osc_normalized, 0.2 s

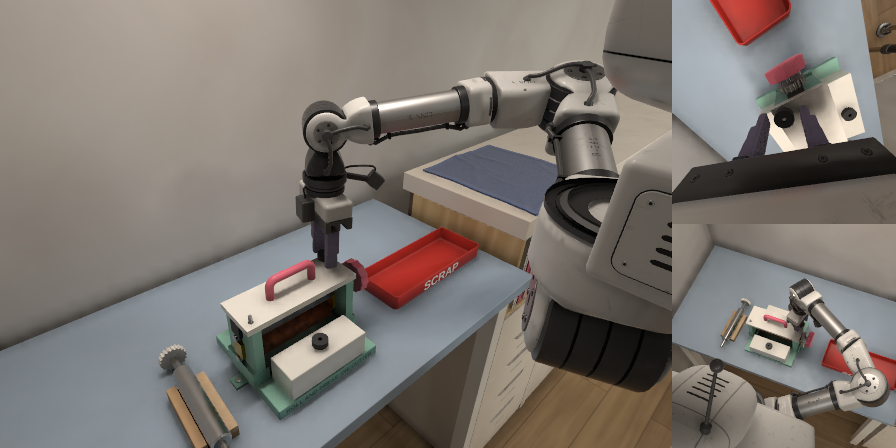R 647 -21 149, 1 1 -100, -96 27 0, 42. Base. Camera 182 360 555, 65 -57 -50, -66 -75 0

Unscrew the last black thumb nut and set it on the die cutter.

[0.000, 0.000, 0.000, 0.000, 0.000, 0.000, 0.96, 0.000, 0.000, 0.000]
